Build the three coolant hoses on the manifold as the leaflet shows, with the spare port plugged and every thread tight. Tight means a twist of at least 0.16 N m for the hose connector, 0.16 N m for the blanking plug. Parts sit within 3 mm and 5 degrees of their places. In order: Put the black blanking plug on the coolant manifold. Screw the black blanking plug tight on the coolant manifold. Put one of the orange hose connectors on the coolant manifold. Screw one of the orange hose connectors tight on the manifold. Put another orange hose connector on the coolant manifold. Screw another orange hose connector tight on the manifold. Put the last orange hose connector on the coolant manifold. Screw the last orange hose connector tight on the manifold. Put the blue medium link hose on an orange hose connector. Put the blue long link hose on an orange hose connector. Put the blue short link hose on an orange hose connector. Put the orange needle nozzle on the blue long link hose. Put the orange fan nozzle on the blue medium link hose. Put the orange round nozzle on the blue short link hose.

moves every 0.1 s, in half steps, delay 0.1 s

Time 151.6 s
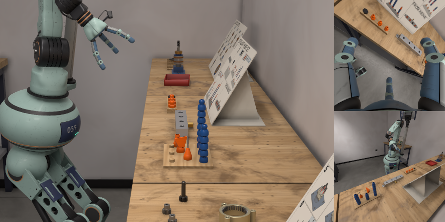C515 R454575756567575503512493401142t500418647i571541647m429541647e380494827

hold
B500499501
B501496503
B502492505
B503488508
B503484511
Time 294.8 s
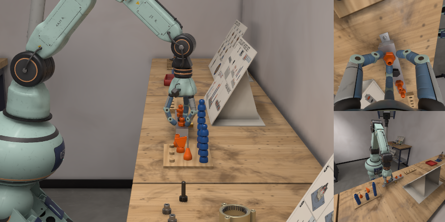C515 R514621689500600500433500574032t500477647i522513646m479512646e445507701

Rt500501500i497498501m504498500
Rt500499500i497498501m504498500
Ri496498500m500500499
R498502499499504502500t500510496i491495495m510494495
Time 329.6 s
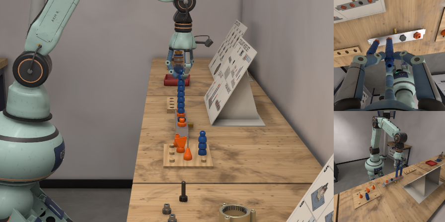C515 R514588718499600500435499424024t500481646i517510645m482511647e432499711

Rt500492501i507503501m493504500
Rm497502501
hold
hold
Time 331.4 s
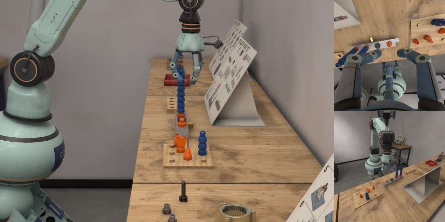C515 R520586684499600501435500424042t500471647i525514646m475514647e437502702

R517540397
R517540397
R517540397
R518542395
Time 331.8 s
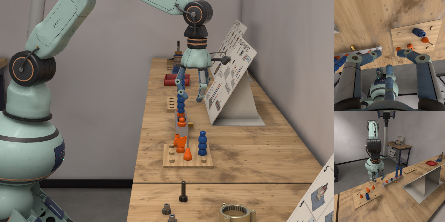C515 R524596658499600501435500424042t500471647i525514646m475514647e447511690

R517540401
R515540410499500497500
R512540430
R508538457
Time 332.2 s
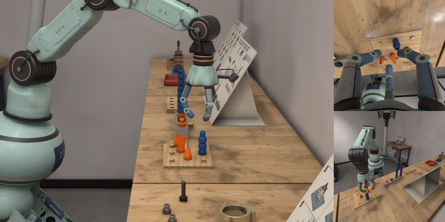C515 R527605638500600501435500424042t500471646i525514646m475514647e454521679

R502526481
R501512494
hold
hold
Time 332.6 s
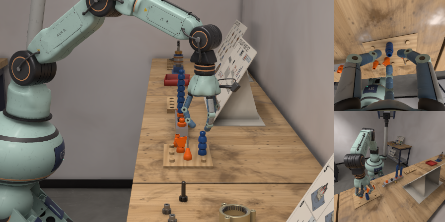C515 R527609635500600500435500424042t500471647i525514646m475514647e455524677

hold
R499522502
R499544502
R502548501
R500542500
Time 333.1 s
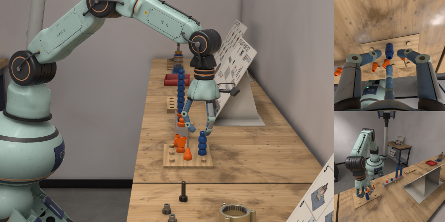C515 R527615636500600500435500424042t500471647i525514646m475514647e456526677

R500524500
hold
hold
Rt500505500i496498500m505497500
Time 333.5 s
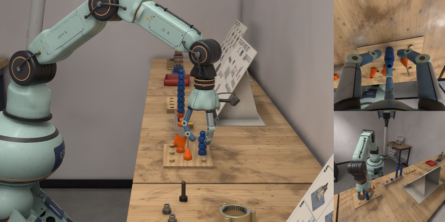C515 R527619636500600500435500424042t500471647i525514646m475514647e457527676

hold
Rt500505500i496498500m505497500
Rt500505500i496498500m505497499
Rt500505500i496498500m505497499
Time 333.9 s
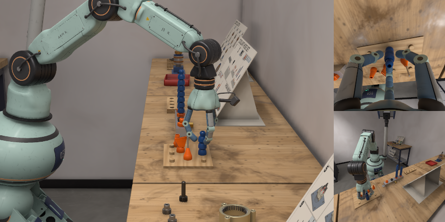C515 R527619636500600500435500424030t500477647i521512646m480511647e457527676

Rt500505500i496498500m505497500
Rt500505500i496498500m504498500
Rt500505500i496498500m504498500
Rt500499500i498499500m499500500
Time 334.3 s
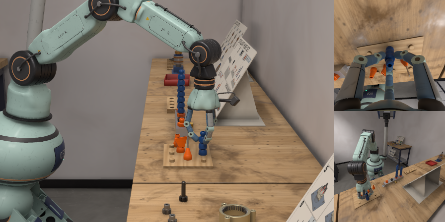C515 R527619636500600500435500424021t500482647i517510647m484509647e457527676

Rt500513493i484490491m517490490
Rt500526484i469482477m532481475
Rt500528482i467481473m534481472
Rt500524485i471484478m530483477
Rt500524486
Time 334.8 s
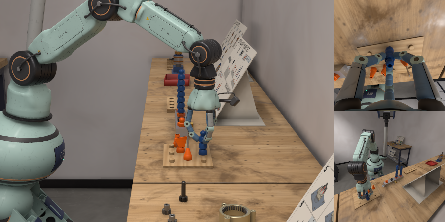C515 R527619636500600500435500424017t500484645i515509646m486508646e457527676

hold
Rm529482477
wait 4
R500498500
R500486500
R498472504
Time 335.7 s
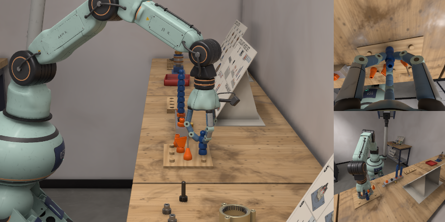C515 R527619636500600500435500424017t500484645i515509646m486508646e457526677

R494462522
R488460543
R477464569
R469468592
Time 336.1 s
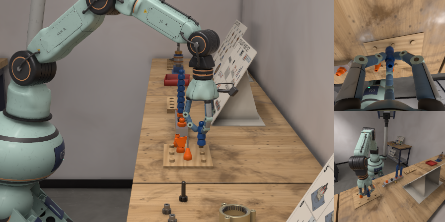C515 R525611642500600500435500424017t500484645i515509646m486508646e452518683

R467470604t500525485i469482476m531481475
R466472606t500528483i466480472m534479471
R467472604t500530480i463479467m537477466
R467474604t500532478i462478464m538477463
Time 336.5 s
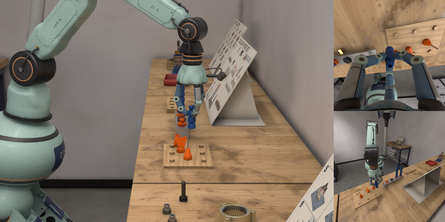C515 R518604665501600500435500424017t500484645i515509646m486508646e442506695

R470478599501502503500
R472484589i462478465
R479498566
R489512537
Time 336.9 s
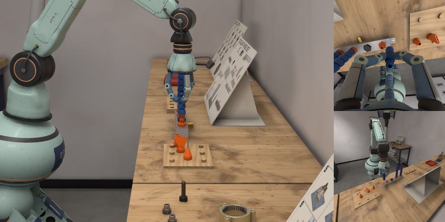C515 R512600686500600500434500425017t500484645i515509645m486508646e435500703

R495512515t500530480i464479468m536478467
R498504504t500524485i469483476m531481475
Rt500523487i471484479m529482478
R500500500
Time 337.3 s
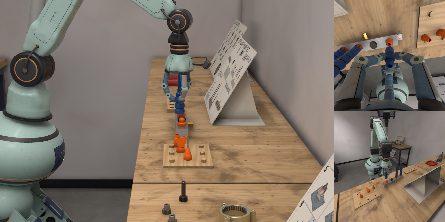C515 R511602689500600500434500425017t500484645i515509645m486508646e435500703

R503502499
R507506499
R512508499499500502500
R514510498
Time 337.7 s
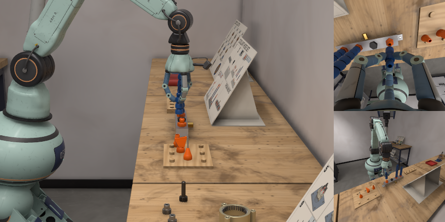C515 R512603689499600500434500425017t500484646i515509645m486508646e436501703

R514510498499500502500
R508514497
R503514499
R500516500
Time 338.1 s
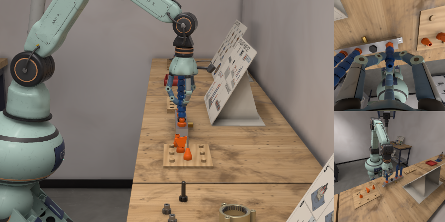C515 R514605689498600500434498425017t500484646i515509645m486508646e439503702

R500518500
R500518500
R500518500
R500518500
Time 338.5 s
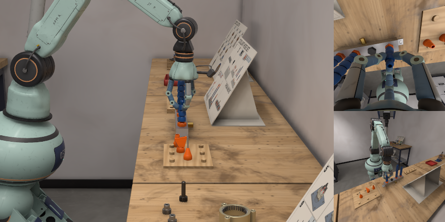C515 R514609689498600500434499425017t500484645i515509645m486508646e441504702

R500524500t500526484i468481474m533480473
R500528500t500530480i465479470m536479468
R500530500t500532478i463478466m539478464
hold
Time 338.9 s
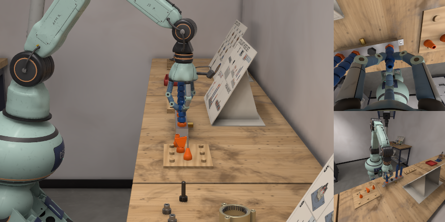C515 R514610689499600500434499425017t500485645i515509645m486508645e441504702

hold
R501518498
R501508498
R501498498
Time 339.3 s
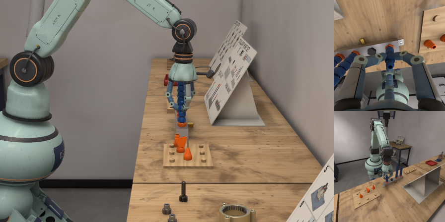C515 R514609689499600500434499425017t500485645i515509645m486508645e441504702

R501488498
hold
hold
Rt500525485i470482477m532482475
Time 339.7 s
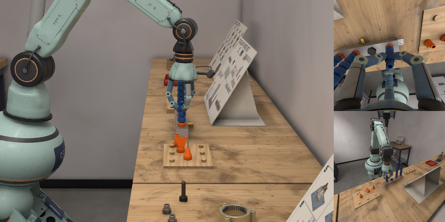C515 R514609689498600500434499425017t500485645i515509645m486508646e440504702

Rt500509496i488493494m512493494
Rt500499500i501500500m499500500
R500490500t500497500i502501500m498501500
Rt500496499i504502499m497502499
R500498500t500489500i509505500m491506499
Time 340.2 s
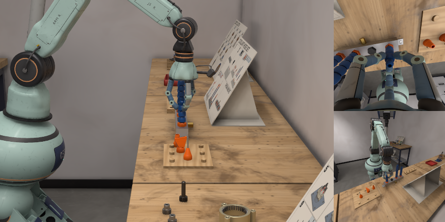C515 R514608689498600500434499425023t500481646i517510646m483510647e440503702

Ri509505501m491506500
Rt500493501i506503501m494504500
hold
hold
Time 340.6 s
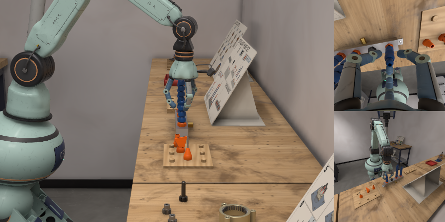C515 R514608689498600500434499425042t500471646i525515646m475515646e440504702

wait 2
R500498500
R500486500
R500470500
R501454494501500498500
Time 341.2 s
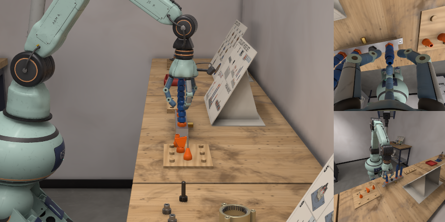C515 R514604689498600500434499425042t500471646i525515646m475515646e439503702

R501446480500500496500
R502460445
R504482409
R506504392
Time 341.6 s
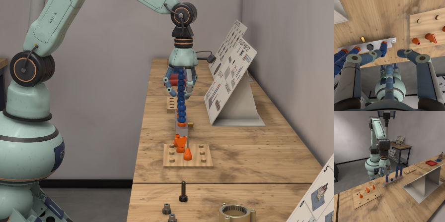C515 R514596677500600500434500425042t500471646i525515646m475515646e437502699

R506516387
R505522389500498500500
R504524391
R504524391
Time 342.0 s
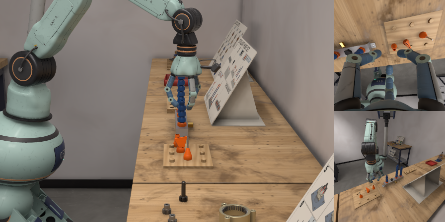C515 R515600653500600501435500424042t500471646i525515646m475515646e443508689

R505524389
R505524398
R504526409
R502530436
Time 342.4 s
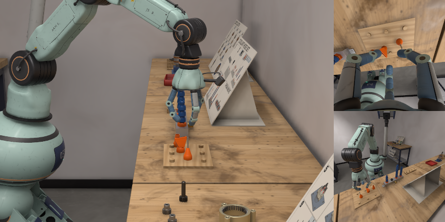C515 R516606630500600501435500424042t500471646i525515646m475515646e448517677

R501530465
R500516487
hold
R499500502
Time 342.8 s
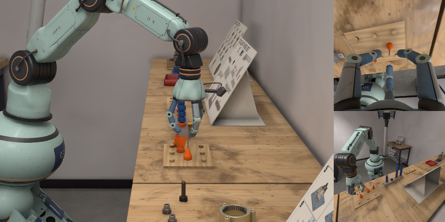C515 R516609625500600500435500424042t500471646i525515646m475515646e450520674

hold
R502504501
R500524500
R500546500
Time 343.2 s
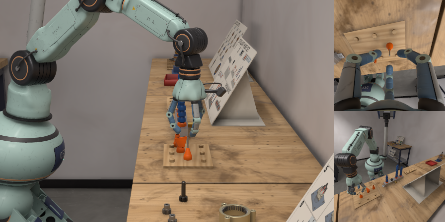C515 R516612625500600500435500424042t500471646i525515646m475515646e450521673

R500562500
R500568500
R499560502
R499546502
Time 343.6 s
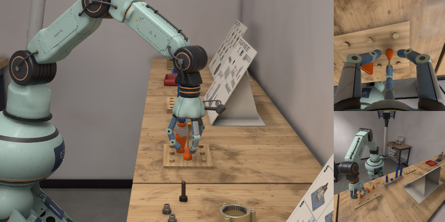C515 R516626625500600500435500424042t500471646i525515646m475515646e453525671

R500524500
hold
hold
hold
Rt500504500i496498500m503498500
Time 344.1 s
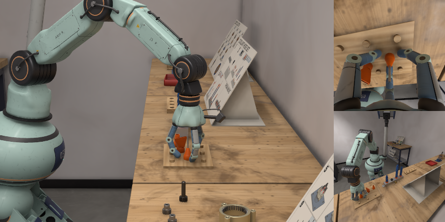C515 R516629625500600500435500424042t500471646i525515646m475515646e454526671

hold
Rt500504500i496498500
Rt500504500i496498500m503498500
Rt500504500i496498500m503498500
Rt500504500i496498500
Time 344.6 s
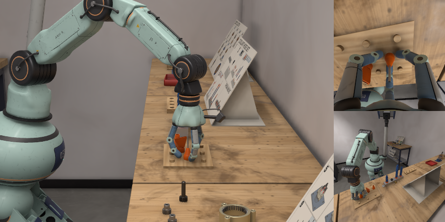C515 R516629625500600500435500424032t500477646i520512646m479513646e454526671

Rt500504500i496497500m503498500
Rt500504500i496497500m503498500
Rt500504500i496497500m503498500
Rt500502500i498499500m503498500
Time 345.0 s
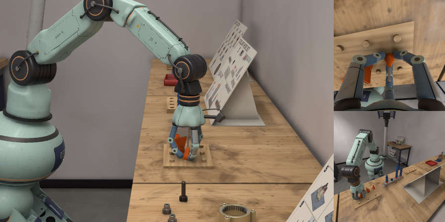C515 R516629625500600500435500424023t500481646i516509647m482511646e454526671

Rt500503498i495497497m504498498
Rt500510495i486492492m513492493
Rt500517491i478487486m521488487
Rt500518490i477487485m522487486
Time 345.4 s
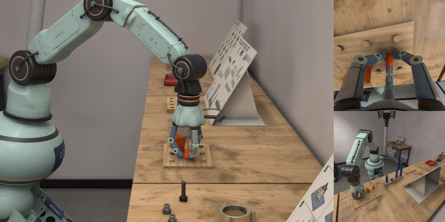C515 R516629625500600500435500424020t500482646i515508646m483510646e454526671

Rt500518491
hold
hold
hold
hold
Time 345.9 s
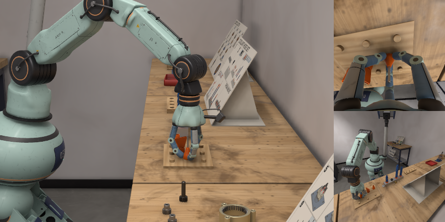C515 R516629625500600500435500424019t500483645i514508646m483509645e454526671

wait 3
R500494500
R500480500
R499460502
R499442506
R500432527
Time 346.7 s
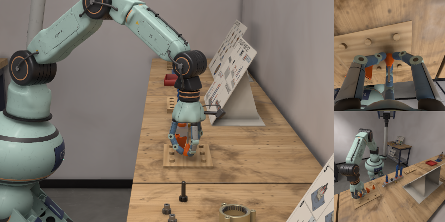C515 R516622625500600500435500424019t500483645i514508646m483509645e452523673

R498430559
R495434584
R494442599
R495452602
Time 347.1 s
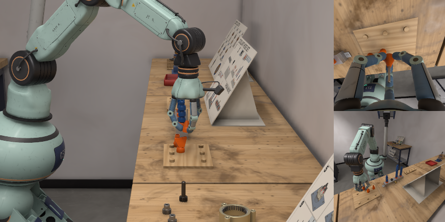C515 R516609637500600499435500424019t500483645i514508646m484510645e447514680

R494454604
R493454606
R493454606
R494456604
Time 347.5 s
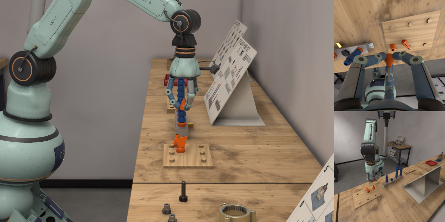C515 R514597663501600499435500424019t500483645i514508646m484510645e438503695

R494456604
R495454606
R495454606
R494456604
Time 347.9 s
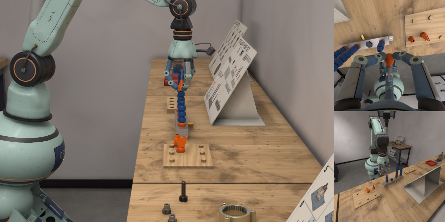C515 R513587686501600499435500424019t500483645i514508646m484510645e431498704

R494456604
R496458600
R494462595
R495476578
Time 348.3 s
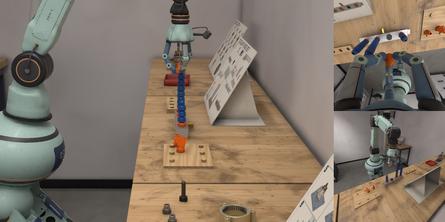C515 R512578709501600499435500424019t500483645i514508646m484510645e426496709

R499498553
R499508529
R500506509
hold
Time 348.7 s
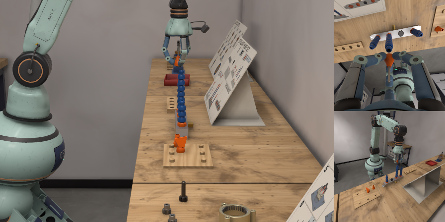C515 R511577719500600500435500424019t500483645i514508646m484510645e426496711

hold
R505504498
R511506496499500497500
R513508495498500495500
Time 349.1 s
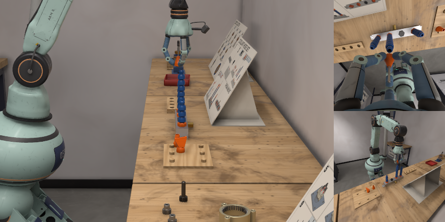C515 R512577719501600500435501424019t500483645i514508646m484510645e427496711

R511508496
R507512499499500497500
R503514499
R500516500
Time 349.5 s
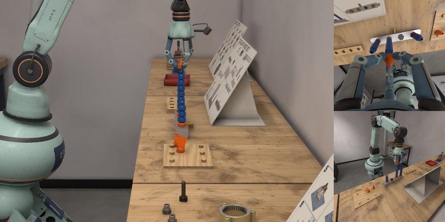C515 R514580718503600499435502424019t500483645i514508646m484510645e428496711

R500516500
R500514500
R500514500
R500518500
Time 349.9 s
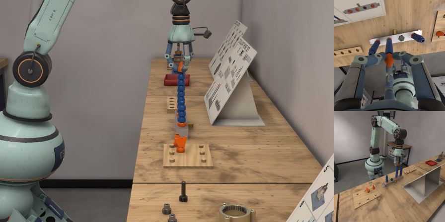C515 R514582718504600499435502424019t500483645i514508646m484509645e428497711

R500522500
R500522500
R501522498
Ri478487486m520488488
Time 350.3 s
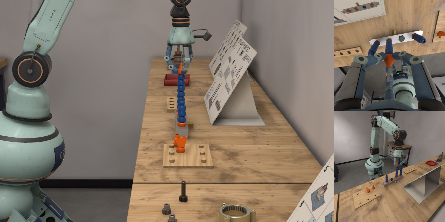C515 R514584718504600499435502424018t500483645i514508645m484509645e429497711

R500516500
R500508500
R500502500
R502498501
